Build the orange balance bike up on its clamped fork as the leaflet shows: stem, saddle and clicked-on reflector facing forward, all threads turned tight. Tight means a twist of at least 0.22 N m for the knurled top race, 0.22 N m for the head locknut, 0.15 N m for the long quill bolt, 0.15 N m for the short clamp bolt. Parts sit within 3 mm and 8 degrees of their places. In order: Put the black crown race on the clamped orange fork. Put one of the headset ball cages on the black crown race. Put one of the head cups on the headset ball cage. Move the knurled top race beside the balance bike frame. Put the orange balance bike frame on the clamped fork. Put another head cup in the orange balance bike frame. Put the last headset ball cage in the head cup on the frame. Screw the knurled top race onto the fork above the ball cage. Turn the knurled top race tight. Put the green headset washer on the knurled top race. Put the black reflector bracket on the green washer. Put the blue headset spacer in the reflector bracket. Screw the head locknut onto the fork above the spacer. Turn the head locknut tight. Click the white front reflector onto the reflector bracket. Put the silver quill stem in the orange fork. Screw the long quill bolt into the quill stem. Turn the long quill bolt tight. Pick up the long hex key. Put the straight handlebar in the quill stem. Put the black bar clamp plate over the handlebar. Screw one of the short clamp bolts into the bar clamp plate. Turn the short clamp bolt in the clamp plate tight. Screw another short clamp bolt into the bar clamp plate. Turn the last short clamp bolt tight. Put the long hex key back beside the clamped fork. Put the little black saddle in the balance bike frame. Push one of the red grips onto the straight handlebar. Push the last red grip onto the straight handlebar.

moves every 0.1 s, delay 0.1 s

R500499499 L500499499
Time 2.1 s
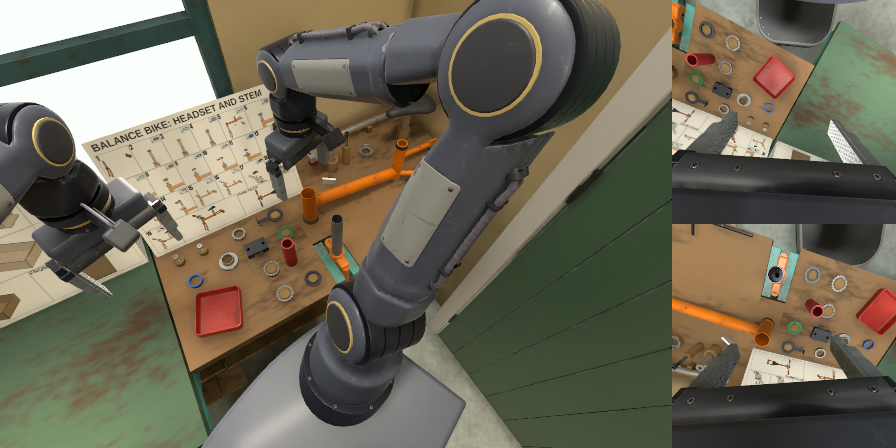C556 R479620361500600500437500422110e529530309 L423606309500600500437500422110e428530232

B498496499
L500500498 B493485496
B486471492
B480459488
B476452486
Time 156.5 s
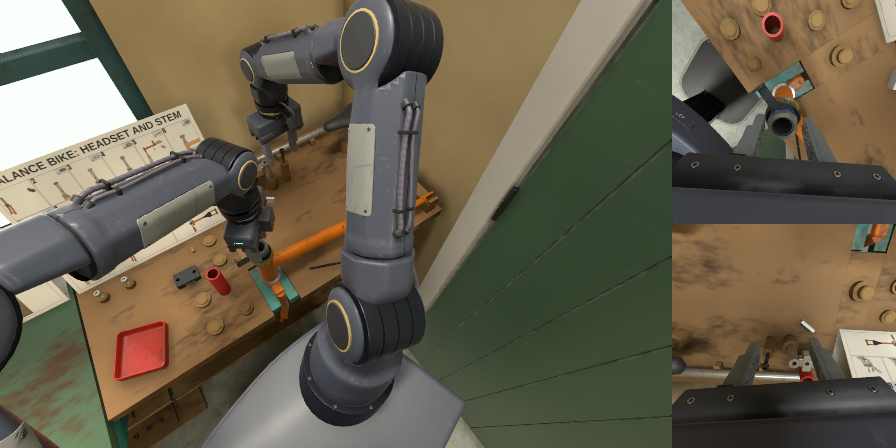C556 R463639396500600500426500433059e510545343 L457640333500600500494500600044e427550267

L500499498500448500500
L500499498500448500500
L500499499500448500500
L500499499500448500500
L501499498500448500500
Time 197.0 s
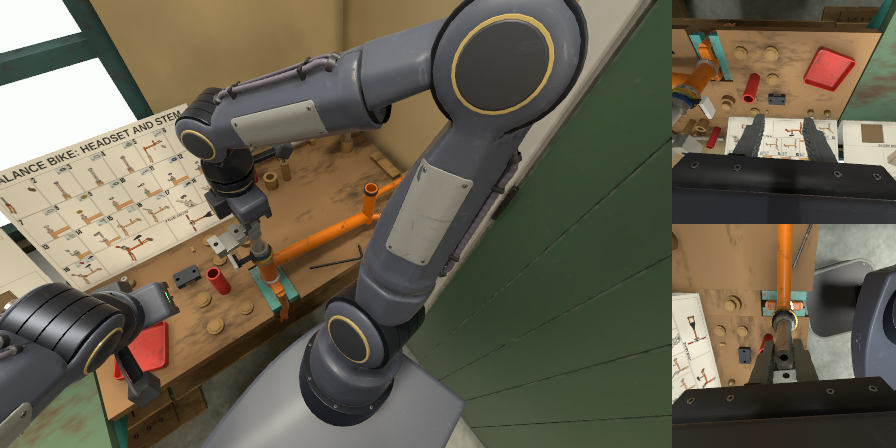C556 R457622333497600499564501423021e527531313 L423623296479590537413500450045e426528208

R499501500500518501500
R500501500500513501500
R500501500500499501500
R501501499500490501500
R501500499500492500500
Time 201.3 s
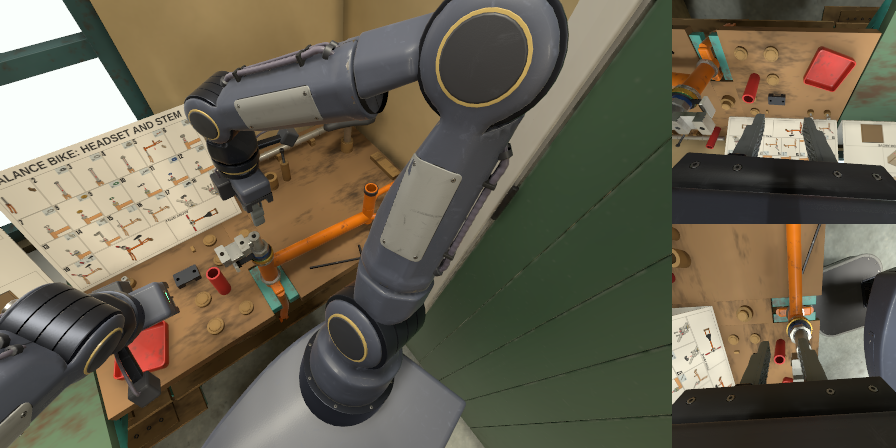C556 R457621344496600498559501419033e524531316 L423623296479590537413500450045e426528208

R502509560501494499500
R502515559501494499500
R502517558501494499500
R501518557502493500500
R501518557502493500500
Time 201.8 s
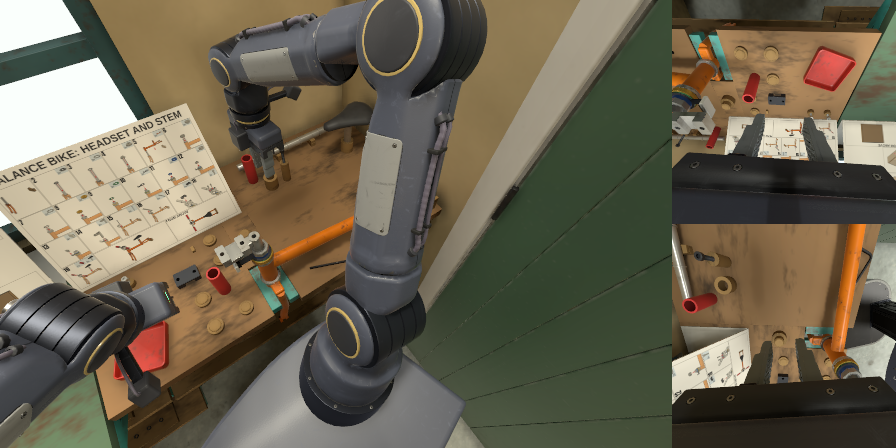C556 R458626376499600498567499426027e514537331 L423623296479590537413500450045e426528208

R501519557502494500500
R501519555501495500500
R502519552501496500500
R501518546501497500500
R500517532
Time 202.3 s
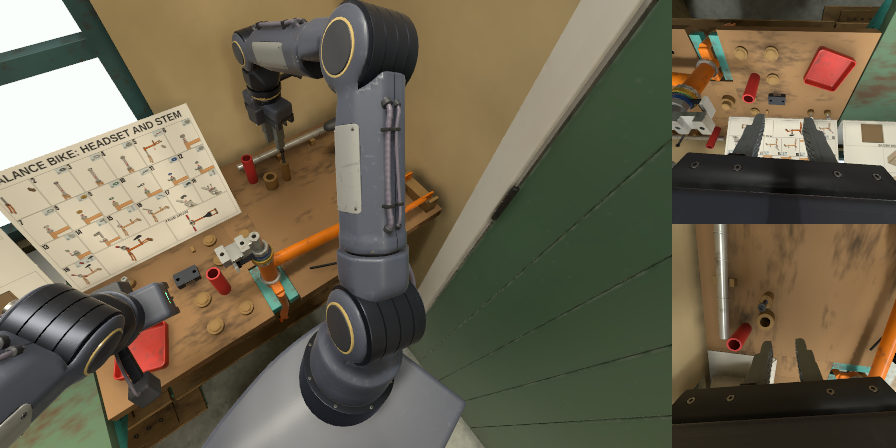C556 R459637407499600499574500433027e504550349 L423623295479590537413500450045e426528208

R500515516501499500500
R500508505
hold
hold
hold
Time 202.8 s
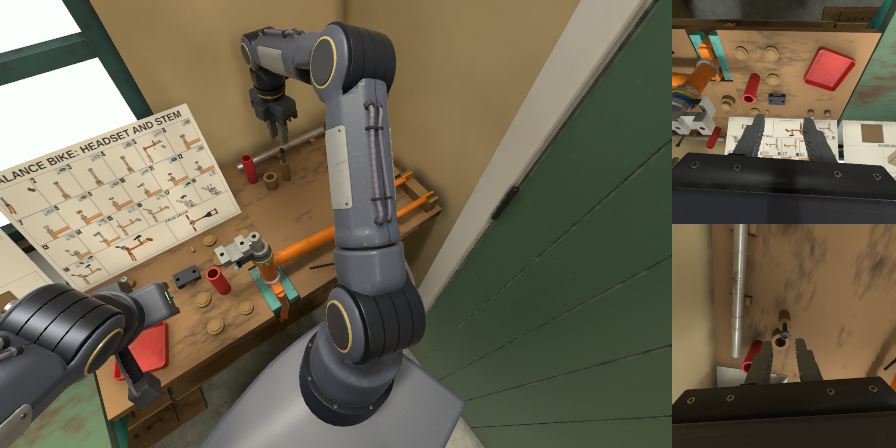C556 R459643416500600499576500435027e501558355 L423623295479590537413500450045e426528208

hold
hold
R499498498
hold
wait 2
R501506499
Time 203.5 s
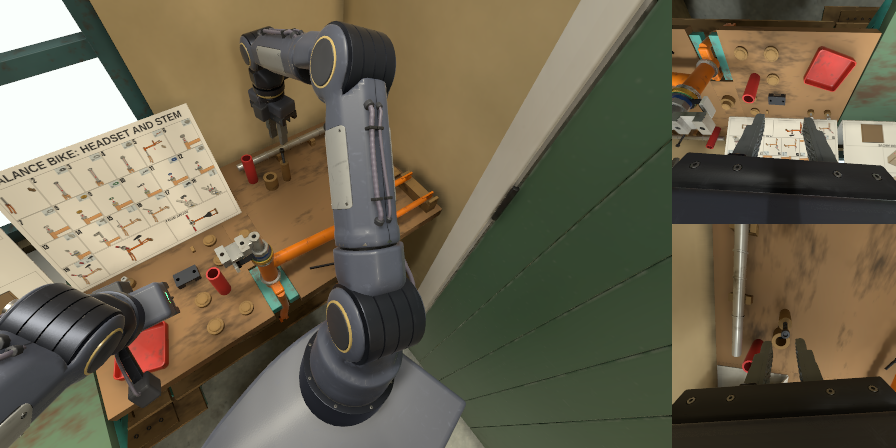C556 R459643416500600500576500435027e501558355 L423623295479590537413500450045e426528208

R501513498
R501517498
R501516499501500500500
R501514499
R500511498
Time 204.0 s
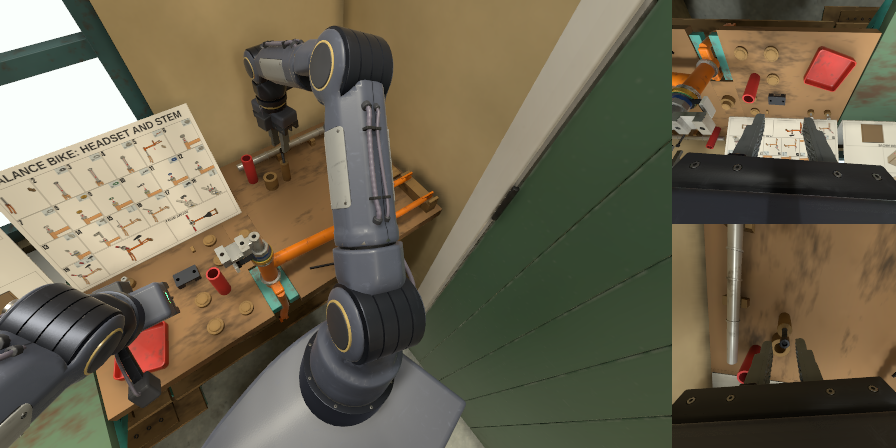C556 R459651416500600500576500435027e501560357 L423623295479590537413500450045e426528208

R500506498
hold
hold
R500498499500501500473
hold
hold
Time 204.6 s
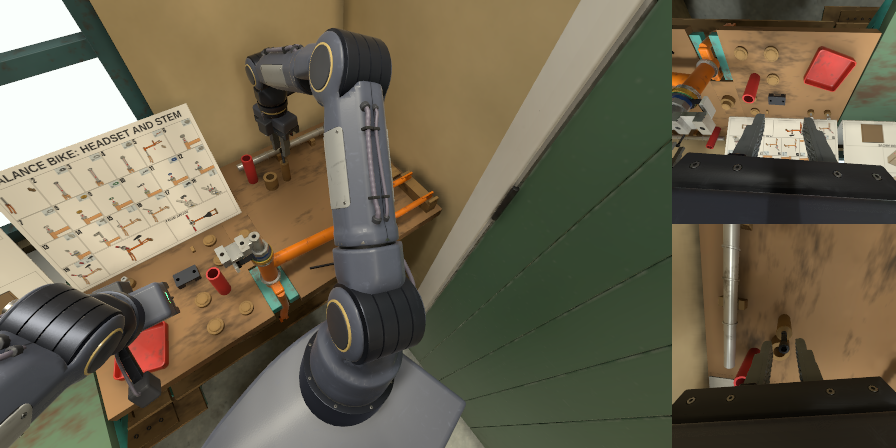C556 R459653416500600500575500434027e500561357 L423623295479590537413500450045e426528208

hold
hold
hold
hold
hold
R500488499
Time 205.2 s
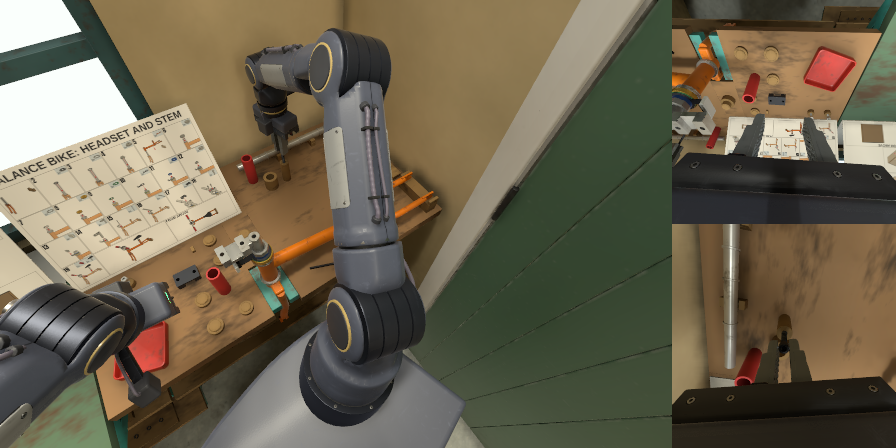C556 R459653416500600500575500434012e500561357 L423623295479590537413500450045e426528208

R500477499
R500470498
R500468498
R500466499
R501467496
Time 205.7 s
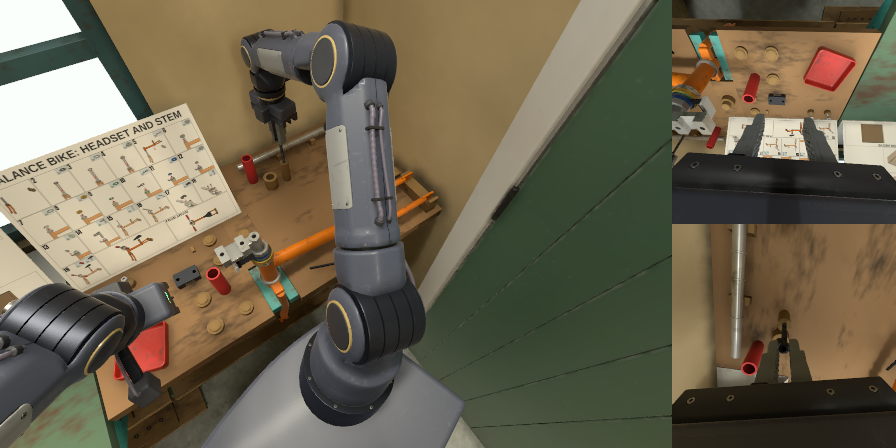C556 R459642416500600500575500434012e501557355 L423623295479590537413500450045e426528208

R500470483
R499472469
R498473457
R498475450
R498476447
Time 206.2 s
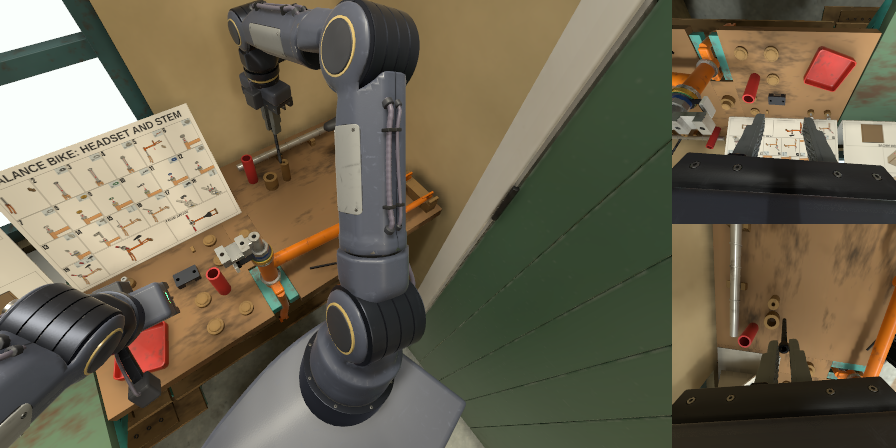C556 R459628407500600501575501434012e506546345 L423623295479591537413500450045e426528208

R498476445
R498476446
R499475446
R499474447
R498473448
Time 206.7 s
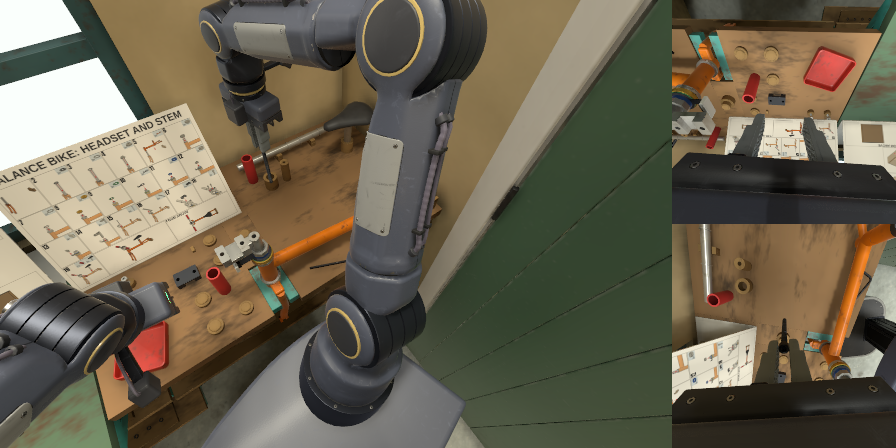C556 R458615379500600501575501434012e516535327 L423623295479591537413500450045e426528208

R498473448
R498473447
R498473447
R498473448
R499479452
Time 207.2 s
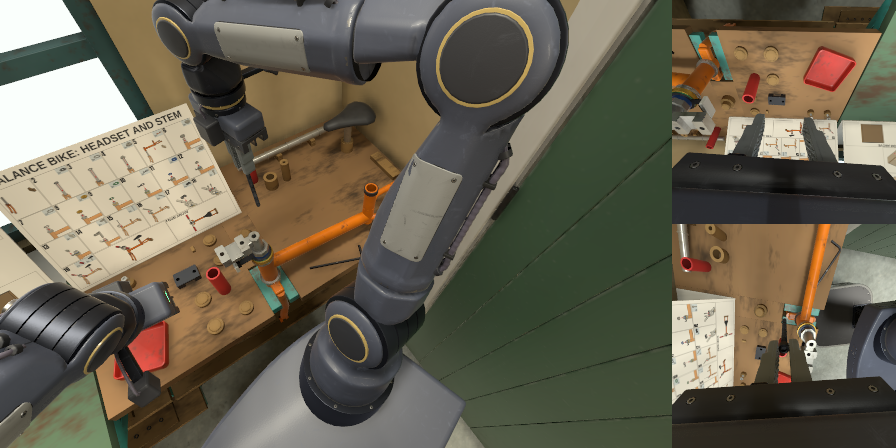C556 R456600349500600501575501434012e526531314 L423623296479591537413500450045e426528208

R499487458
R499500472
R499510486
R500510495
hold
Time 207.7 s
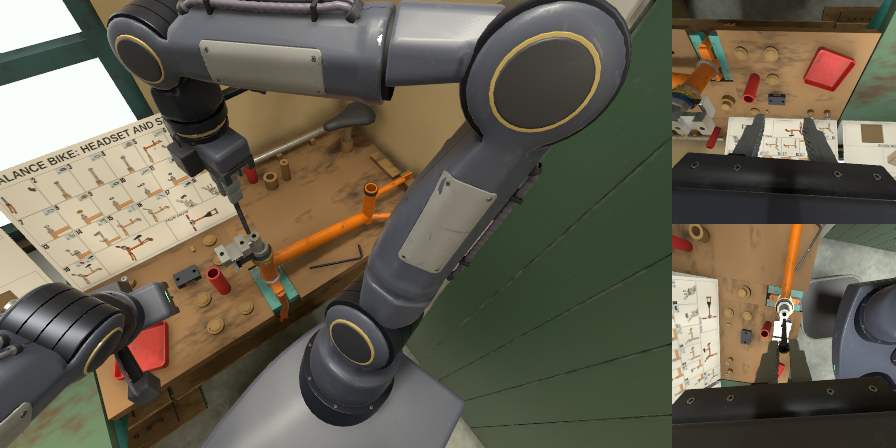C556 R455596332500600500575500434012e530531310 L423623296479590537413500450045e426528208

hold
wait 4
R500500500
hold
hold
R501499499
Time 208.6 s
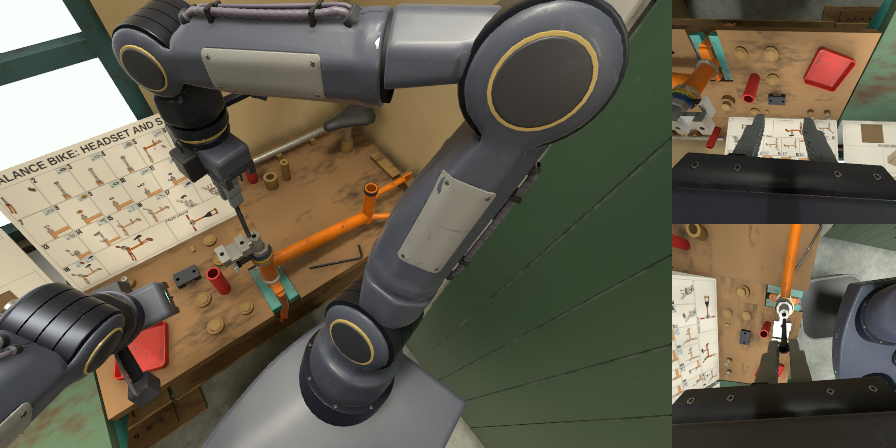C556 R455597332500600500575500434012e530531310 L423623296479590537413500450045e426528208

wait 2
R502500500
R503500502
R504501503501499500500
R503501502
R502502501
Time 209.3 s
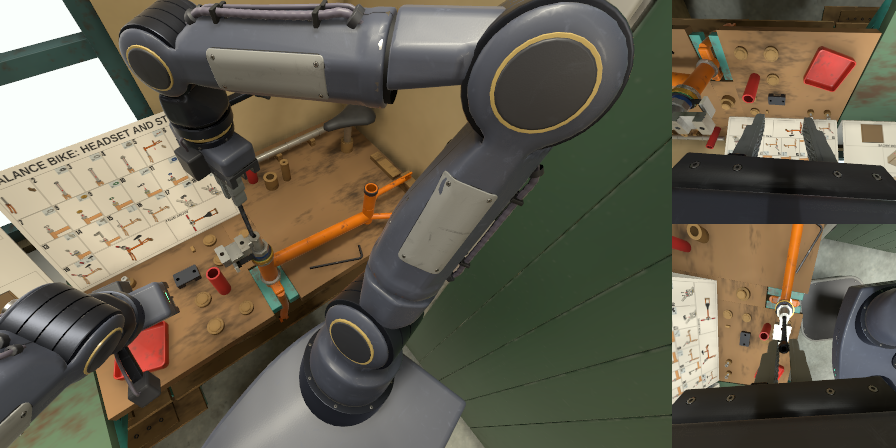C556 R456598333500600501576501435012e531531309 L423623296479590537413500450045e426528208

R501504500
R501505499
R501505499
R500504499
R500504499
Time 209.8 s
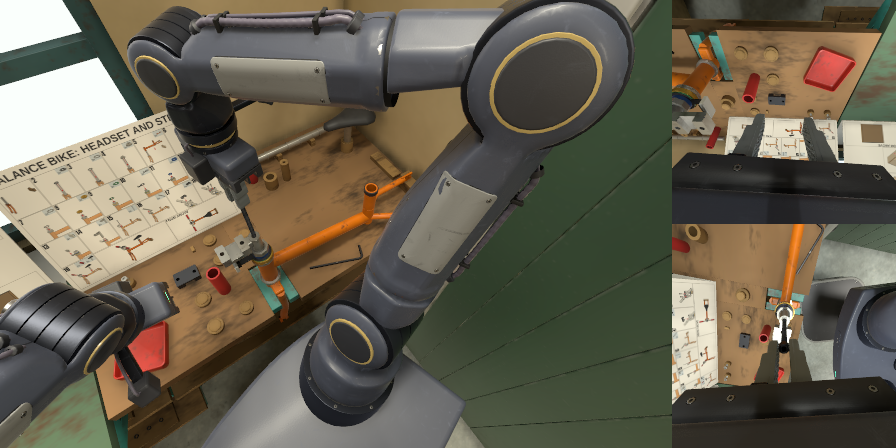C556 R457600333500600501576501435012e531531309 L423623296479590537413500450045e426528208

hold
hold
hold
R501508499
R501518499
